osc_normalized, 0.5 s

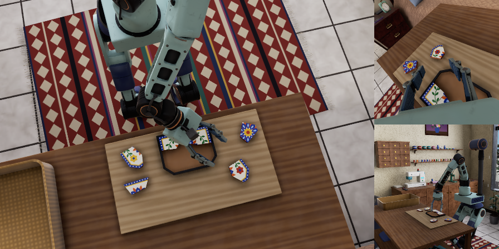R 516 118 94, 51 54 -67, 72 -69 0, 75. Camera 638 -12 1062, -23 7 -97, 27 96 1

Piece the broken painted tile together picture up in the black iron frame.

[0.278, 0.248, -0.059, 0.000, -0.022, -0.578, -0.09]
